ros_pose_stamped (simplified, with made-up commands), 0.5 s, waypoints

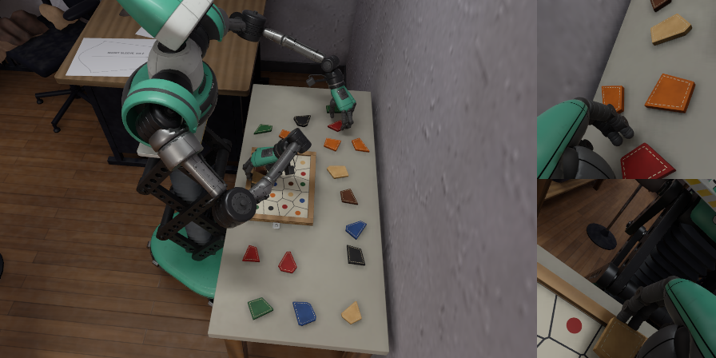R 255 -86 45, -12 1 -99, -99 0 12, 42, tips 15 18 124, 24 75 126, 6 75 125, -10 41 58, -22 41 52. L 528 224 33, 0 -1 -100, -62 79 -1, 58, tips 15 -10 124, 24 -83 125, 6 -84 125, -10 -40 66, -22 -39 59. Base. Camera 372 -967 1196, -6 60 -79, 100 10 0
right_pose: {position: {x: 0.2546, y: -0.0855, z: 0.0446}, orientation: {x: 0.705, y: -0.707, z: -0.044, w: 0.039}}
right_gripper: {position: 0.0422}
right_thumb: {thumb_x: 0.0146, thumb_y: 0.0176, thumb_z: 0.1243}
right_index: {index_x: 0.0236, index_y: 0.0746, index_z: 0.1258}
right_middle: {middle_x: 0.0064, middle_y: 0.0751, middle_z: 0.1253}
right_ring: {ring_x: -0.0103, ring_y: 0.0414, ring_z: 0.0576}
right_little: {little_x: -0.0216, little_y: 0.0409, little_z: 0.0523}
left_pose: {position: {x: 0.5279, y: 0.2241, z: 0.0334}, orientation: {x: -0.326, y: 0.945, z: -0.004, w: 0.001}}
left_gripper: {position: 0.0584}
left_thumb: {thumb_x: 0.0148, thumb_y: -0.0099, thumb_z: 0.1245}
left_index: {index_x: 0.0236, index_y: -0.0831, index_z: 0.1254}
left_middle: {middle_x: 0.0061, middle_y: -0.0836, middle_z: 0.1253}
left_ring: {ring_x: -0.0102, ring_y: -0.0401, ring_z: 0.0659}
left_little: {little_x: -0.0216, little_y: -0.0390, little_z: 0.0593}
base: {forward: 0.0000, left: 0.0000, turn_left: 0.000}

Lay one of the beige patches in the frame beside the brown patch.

right_pose: {position: {x: 0.2540, y: -0.0853, z: 0.0303}, orientation: {x: 0.703, y: -0.709, z: -0.044, w: 0.039}}
right_gripper: {position: 0.0273}
right_thumb: {thumb_x: 0.0159, thumb_y: 0.0255, thumb_z: 0.1234}
right_index: {index_x: 0.0235, index_y: 0.0705, index_z: 0.1249}
right_middle: {middle_x: 0.0063, middle_y: 0.0715, middle_z: 0.1245}
right_ring: {ring_x: -0.0105, ring_y: 0.0416, ring_z: 0.0573}
right_little: {little_x: -0.0212, little_y: 0.0408, little_z: 0.0523}
left_pose: {position: {x: 0.5279, y: 0.2238, z: 0.0333}, orientation: {x: -0.326, y: 0.945, z: -0.004, w: 0.001}}
left_gripper: {position: 0.0587}
left_thumb: {thumb_x: 0.0144, thumb_y: -0.0102, thumb_z: 0.1245}
left_index: {index_x: 0.0236, index_y: -0.0833, index_z: 0.1254}
left_middle: {middle_x: 0.0060, middle_y: -0.0838, middle_z: 0.1253}
left_ring: {ring_x: -0.0103, ring_y: -0.0400, ring_z: 0.0659}
left_little: {little_x: -0.0211, little_y: -0.0391, little_z: 0.0586}
